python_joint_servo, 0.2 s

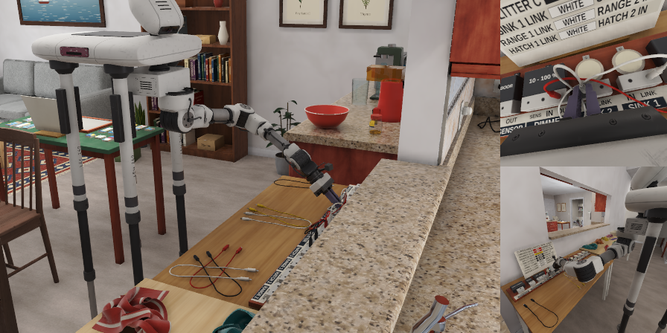R joints -81 83 110 104 -44 -34 -47, 811 225 782, 72 0 -70, -1 -100 -1, 10. Torso joints 633. Base. Camera 1321 -1523 1564, -43 84 -33, 89 45 -1
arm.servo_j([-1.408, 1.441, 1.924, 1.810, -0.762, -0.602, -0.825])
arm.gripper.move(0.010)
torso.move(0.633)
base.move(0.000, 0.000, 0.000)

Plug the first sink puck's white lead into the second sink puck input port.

arm.servo_j([-1.411, 1.445, 1.923, 1.814, -0.765, -0.602, -0.824])
arm.gripper.move(0.024)
